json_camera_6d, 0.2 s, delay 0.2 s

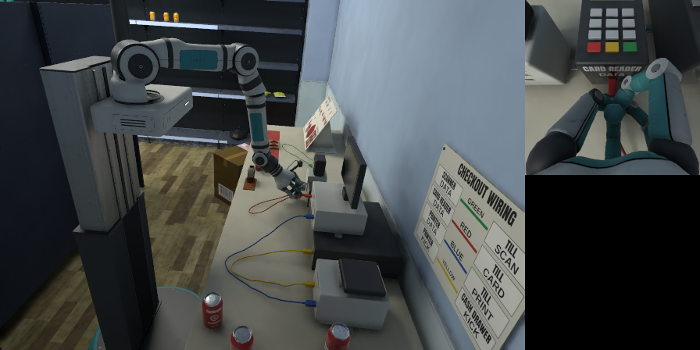R 172 88 1413, 70 66 28, -63 75 -21, 16, tips 0 17 120, 19 -10 106, 4 8 135, 14 -17 88, -10 -4 137. Base. Camera 760, 5 -88 -46
{"arm": {"position": [0.172, 0.088, 1.413], "rotation": [0.348, 0.024, -0.937, -0.627, 0.749, -0.213], "gripper": 0.016, "thumb": [0.000, 0.017, 0.120], "index": [0.019, -0.010, 0.106], "middle": [0.004, 0.008, 0.135], "ring": [0.014, -0.017, 0.088], "little": [-0.010, -0.004, 0.137]}, "base": [0.000, 0.000, 0.000]}

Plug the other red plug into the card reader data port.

{"arm": {"position": [0.173, 0.089, 1.413], "rotation": [0.344, 0.024, -0.939, -0.627, 0.751, -0.210], "gripper": 0.018, "thumb": [0.000, 0.019, 0.118], "index": [0.019, -0.010, 0.105], "middle": [0.010, 0.015, 0.139], "ring": [0.013, -0.017, 0.093], "little": [-0.016, -0.006, 0.137]}, "base": [0.000, 0.000, 0.000]}
